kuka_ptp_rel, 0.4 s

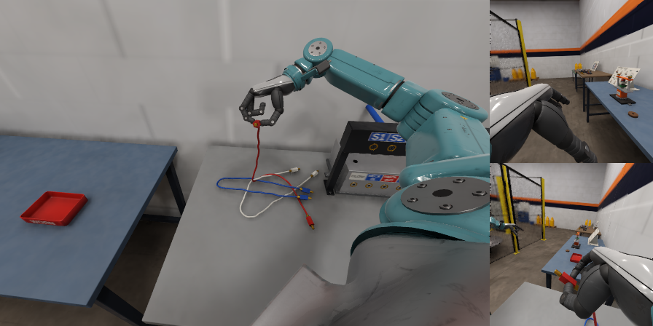R joints 53 79 -38 86 136 -79 -25, 414 -372 1173, -26 56 -79, 79 59 16, 4, tips 18 33 107, 18 60 108, 6 45 63. L joints -36 42 38 134 19 -48 86, 394 476 1064, 68 -21 -70, -52 -82 -25, 72, tips 15 12 123, 16 -106 124, 6 -44 74. Torso joints 386. Base. Head -42 42. Camera 106 -56 1449, 55 -50 -67, -67 -74 0

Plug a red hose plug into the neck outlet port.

R: PTP_REL {A1 6.45, A2 -0.86, A3 3.51, A4 5.93, A5 0.44, A6 3.51, A7 20.31}
R: GRIP(0.0)
